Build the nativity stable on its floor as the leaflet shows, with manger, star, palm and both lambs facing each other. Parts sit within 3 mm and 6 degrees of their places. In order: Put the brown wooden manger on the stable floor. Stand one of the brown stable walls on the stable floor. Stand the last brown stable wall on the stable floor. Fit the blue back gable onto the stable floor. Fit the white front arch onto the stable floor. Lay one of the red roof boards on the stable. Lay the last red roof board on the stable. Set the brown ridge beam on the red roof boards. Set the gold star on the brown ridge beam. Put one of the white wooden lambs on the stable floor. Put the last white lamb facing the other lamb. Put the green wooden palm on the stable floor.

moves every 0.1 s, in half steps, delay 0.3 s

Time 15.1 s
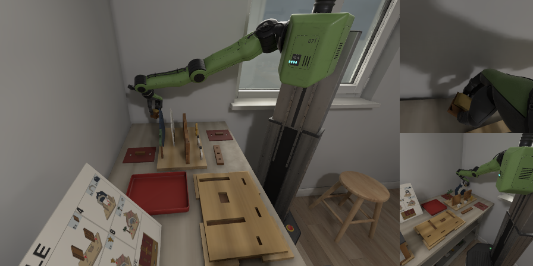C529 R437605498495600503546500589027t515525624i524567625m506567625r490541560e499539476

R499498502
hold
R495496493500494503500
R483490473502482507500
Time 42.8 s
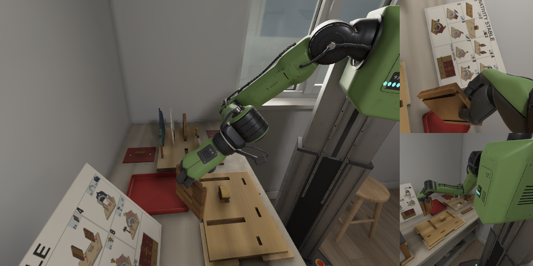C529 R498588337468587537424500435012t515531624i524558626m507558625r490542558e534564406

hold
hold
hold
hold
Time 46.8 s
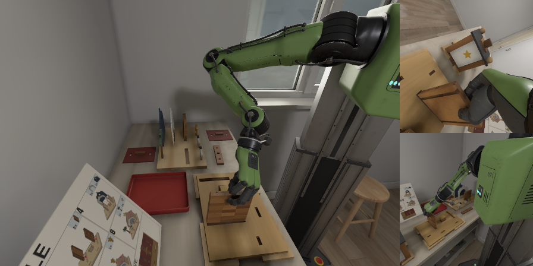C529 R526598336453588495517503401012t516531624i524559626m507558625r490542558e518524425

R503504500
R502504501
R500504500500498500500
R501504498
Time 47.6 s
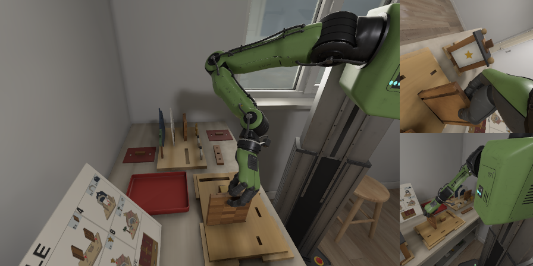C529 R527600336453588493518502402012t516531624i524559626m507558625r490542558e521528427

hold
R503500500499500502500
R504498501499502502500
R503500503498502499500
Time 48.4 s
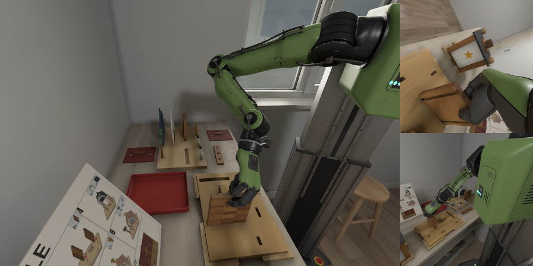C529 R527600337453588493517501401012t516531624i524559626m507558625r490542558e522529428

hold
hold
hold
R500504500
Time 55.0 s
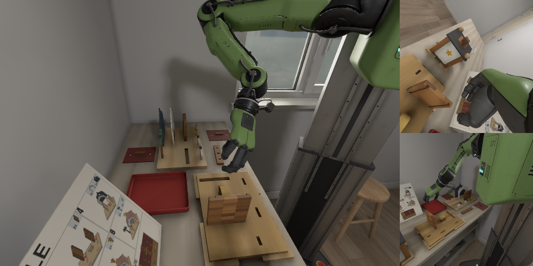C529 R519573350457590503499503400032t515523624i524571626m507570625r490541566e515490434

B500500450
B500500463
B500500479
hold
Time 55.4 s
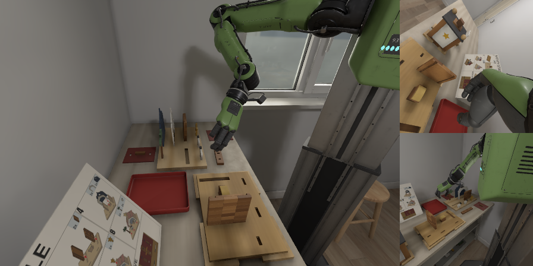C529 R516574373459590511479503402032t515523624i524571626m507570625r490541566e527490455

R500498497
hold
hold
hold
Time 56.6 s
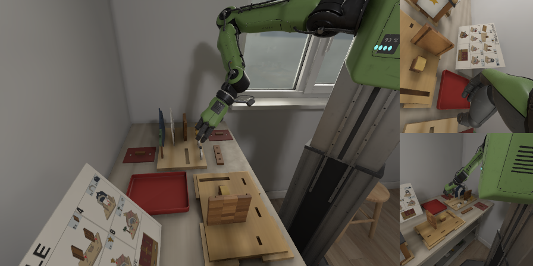C529 R504582394465589530450509414032t515523624i524571626m507570625r490541566e531491460

R463526583509534508500
R465522585509534508500
R469518588509532508500
R471514590510532510500
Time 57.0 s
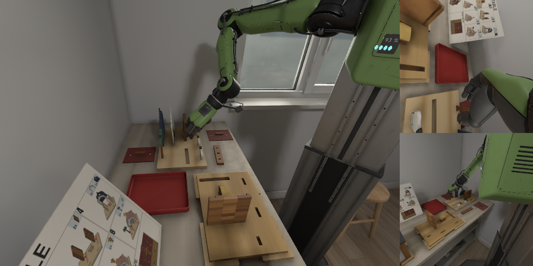C529 R496589412471585543429512430032t515523624i524571626m507570625r490541566e533493462

R474512592511532512500
R477510598510532513500
R480506597510532513500
R482502596511530514500
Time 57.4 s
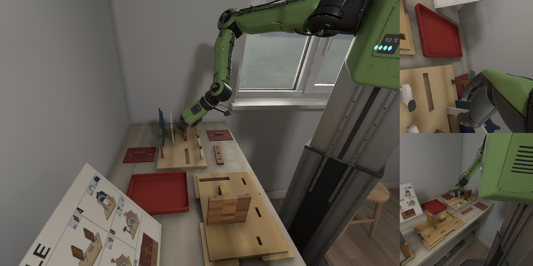C529 R489593431478580555414510451032t515523624i524571626m507570625r490541566e533493462

R486498594511528514500
R488494585509526515500
R491494568508520512500
R495494547507514508500
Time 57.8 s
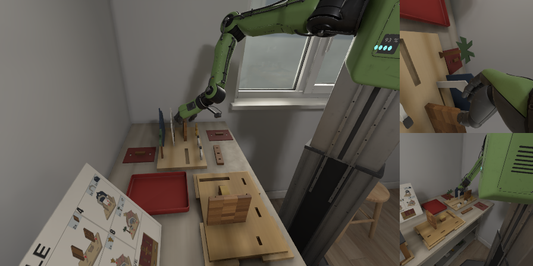C529 R485594453484574566404504472032t515523624i524571626m507570625r490541566e536495464

R498496524
R499496507
hold
R501498498500500500500
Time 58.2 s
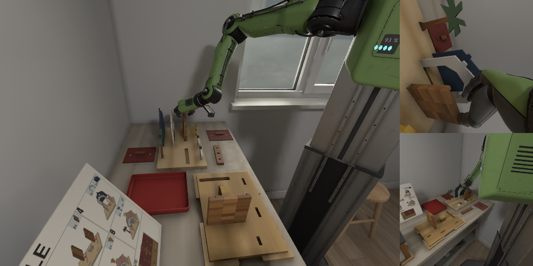C529 R483593467488569571401497485032t515523624i524571626m507570625r490541566e538495465

R501500498
R500502500498500499500
R502518501488502498500
R503532503478502495500
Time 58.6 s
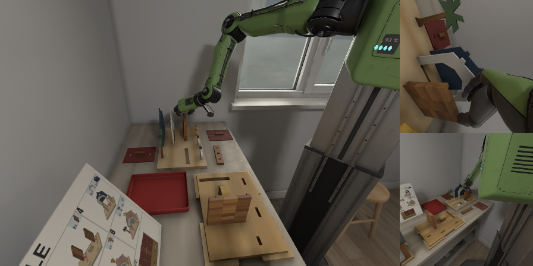C529 R483593467487569571401497485032t515523624i524571626m507570625r490541566e537494465

R502534504475502493500
R501530506479502494500
R499524502485502496500
R500518500
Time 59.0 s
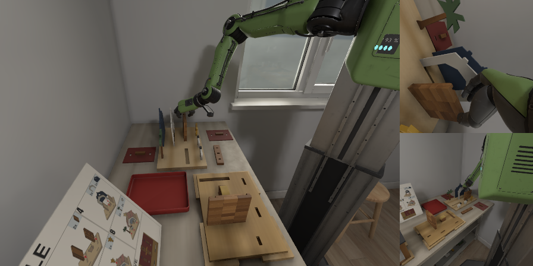C529 R484598467490577564401498487032t515523624i524571626m507570625r490541566e539496466

R500510497
hold
hold
R498498499
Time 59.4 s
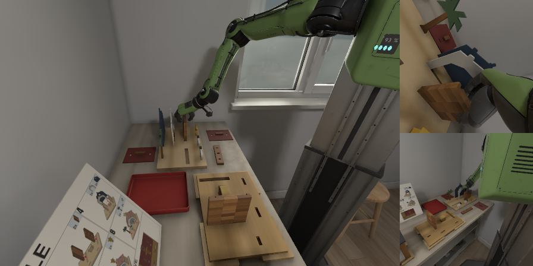C529 R484603467493582557401500488032t515523624i524571626m507570625r490541566e544501469

hold
hold
hold
hold
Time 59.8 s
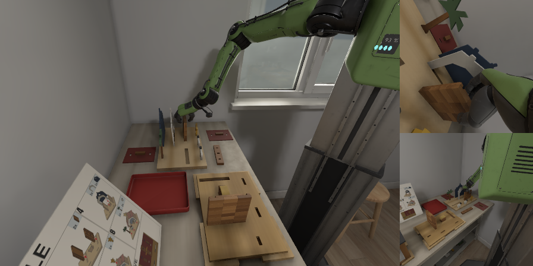C529 R484603467493582557401500488032t515523624i524571626m507570625r490541566e544501469

R502500501
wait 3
Rt500505500i500493500m500495500
R500498500
Rt500505500i500493499m500494500
Rt500504500i500493499m500494500
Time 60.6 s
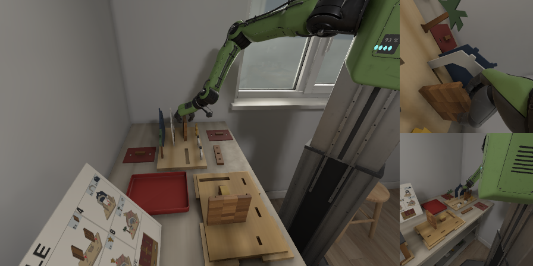C529 R484603467493582557401500488032t515523624i524570626m507570625r490541566e544501469

Rt500504500i500494500m500494500
Rt500504500i500495500m500494500
Rt500502500i500499500m500494500
Rt500499500m500494500
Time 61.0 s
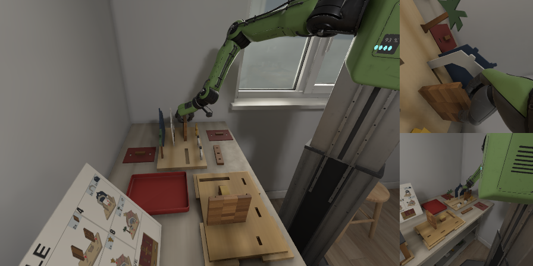C529 R484603467493582557401500488017t515530624i524561625m507562626r490541566e543500469

Rt500505499i499497499m499498499r500500499
Rt501509498i499496499m499499498r500500497
hold
Ri500496499m500497498r500500497
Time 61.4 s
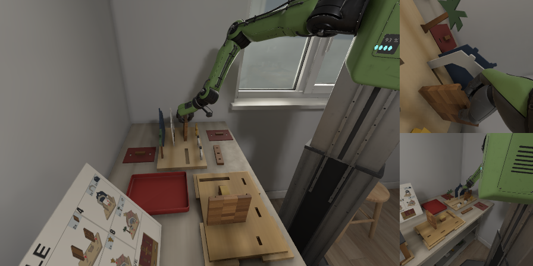C529 R484603467493582557401500488014t515529625i524559626m507557626r490541566e543500469

Ri499495499r500500497
hold
Rt500507498r500501498
R501494498503500500500
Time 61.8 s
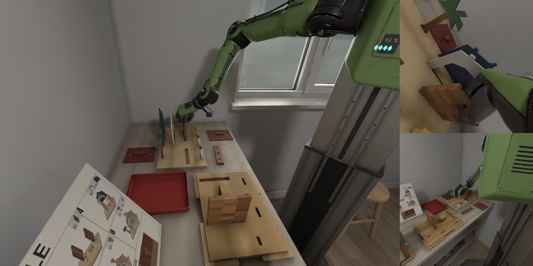C529 R484603467493582557401500488012t515531625i524558626m506558625r490541562e543500469

R503482497504498501500
R504470488512498504500
R507462475521498506500
R510458456526494506500
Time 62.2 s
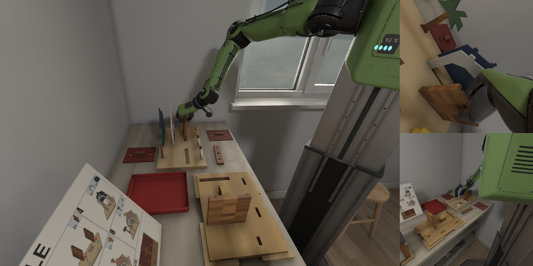C529 R484602467492581558401500487012t515531625i523558626m506558625r490542560e540497467

R508454437526486500500
R503462423517478495500
R497476415505472491500
R495486414499468489500
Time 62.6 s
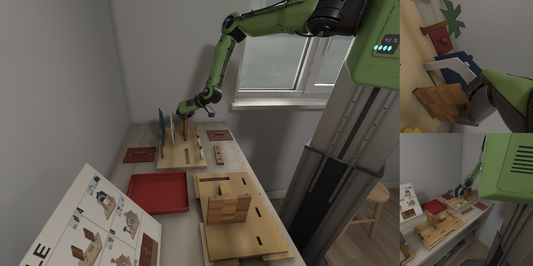C529 R485593460487571569401498483012t515531625i523558626m506558625r490542560e538496465

R501492416496466486500
R508492417496466486500e478482482
R513492418496468486500e495498496
R516490420494468488500e505506504
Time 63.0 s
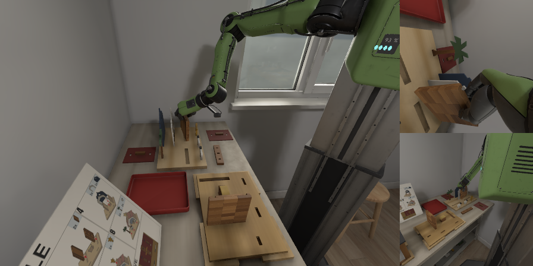C529 R484588442477570567408505462012t515531625i523558626m506558625r490542560e532491461

R517488421496466489500e491494492
R519486423496466489500
R523486424498466490500
R528486427498466490500
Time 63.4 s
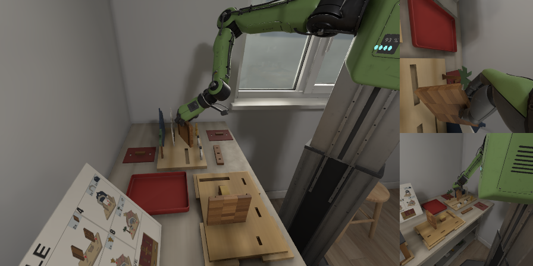C529 R487586425468575558421512441012t515531625i523558626m506558625r490542560e531491460

R533484431498466490500
R536484434498464490500
R539484433498464490500i500495498m500498499r500500499
R542482436498466490500
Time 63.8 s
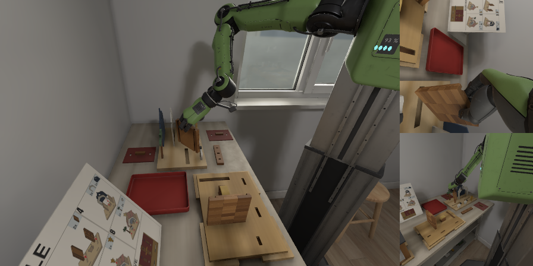C529 R492583408460578548439517422012t515531625i523558626m506558625r490542560e527487456

R544482440498466490500
R547482443496466492500
R548478447498466493500
R552478452498464493500
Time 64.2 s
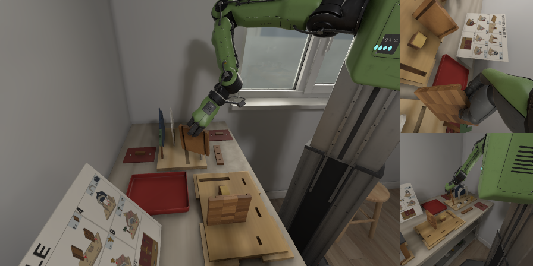C529 R500580394455582535463519409012t515531625i524557626m507558625r490542559e523482451

R555482454498464493500
R552486465495468496500
R544496481492474501500
R534508496491482505500
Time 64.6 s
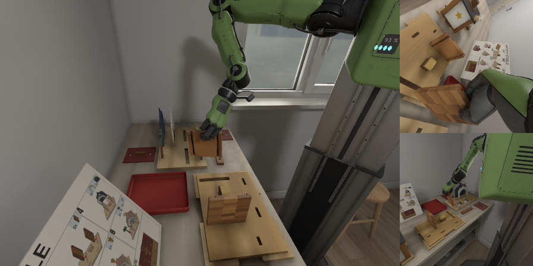C529 R511575383451585522489519402012t515531625i524557626m507558625r490542559e521479449

R523516506490490510500
R511530509488494506500
R498550509488494496500
R493556512488494493500
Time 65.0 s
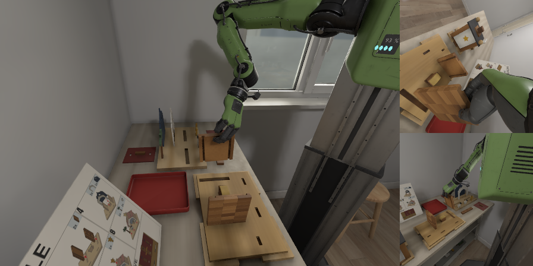C529 R519575379447584508506514401012t515531624i524557626m507559625r490542559e533494462

R497552513488494498500
R504534511492496504500
R505514507
Rt502507499m500498500
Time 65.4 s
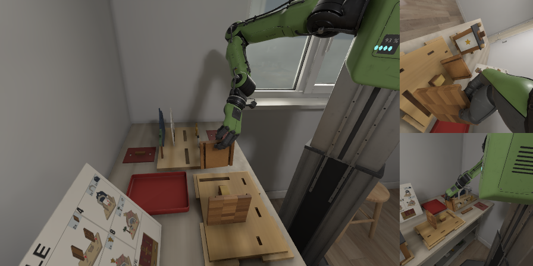C529 R519586381448585498510504401012t515531624i524557626m507559625r490542559e547506469

R500500497
hold
R500504500
R502516501e497516500
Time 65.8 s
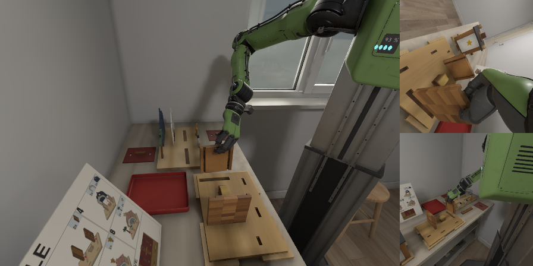C529 R520589382447584496511502401012t515531625i524557626m507559626r490542559e550509470

R503530500e498530499
R501536498e498536499
R500528497e498528499
hold
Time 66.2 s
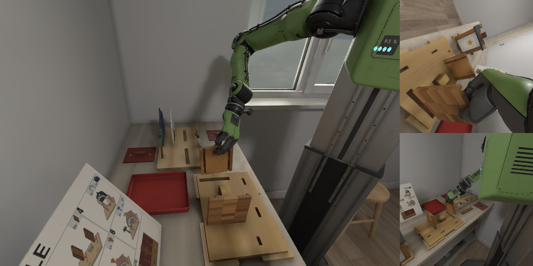C529 R520591382447584496511502401012t515531625i524558626m507559626r490542559e550513470

hold
hold
hold
hold
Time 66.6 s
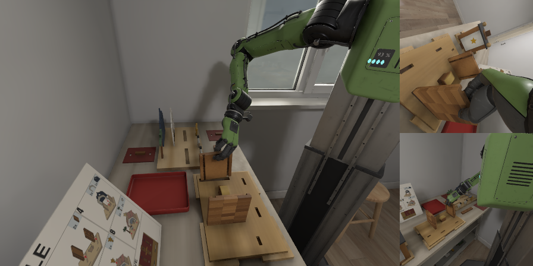C529 R519596382447585496511502401012t515531625i524558626m507559626r490542559e550516470

R501506498498502506500
R504512498497502510500
hold
R504502498
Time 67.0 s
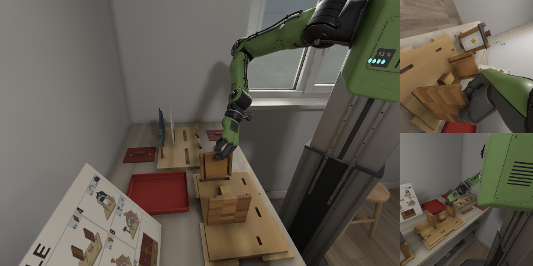C529 R519596382446584496511502401012t515531625i524558626m507559626r490542559e553518471

hold
hold
R500500497499502502500
R500500497499502504500
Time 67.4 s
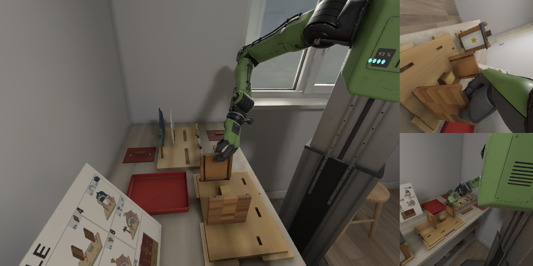C529 R520598382443582495510501401012t515531625i524558626m507559626r490542559e557523471

R501502498
R502504501499500502500
R500506500
R499506502498500499500
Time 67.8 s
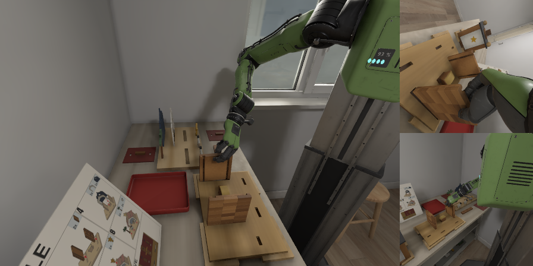C529 R520598381441581495509501400012t515531625i524558626m507559626r490542559e560525471

hold
hold
R501500498
hold
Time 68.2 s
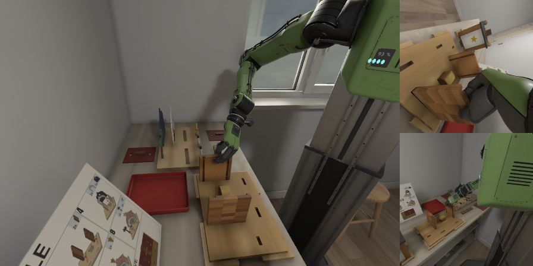C529 R520599382442581494509500400012t515531625i524558626m507559626r490542559e561526471

hold
R500500500
R498498499
R501500498500500503500
R504504498
R508506499502500504500
